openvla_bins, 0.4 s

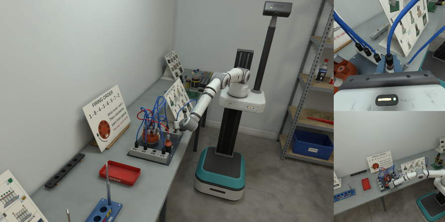R 65 91 1598, -33 6 94, 94 -10 33, 19. Base. Camera 1716, 6 -89 -45

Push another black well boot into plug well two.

126 133 133 126 129 125 0 128 128 128
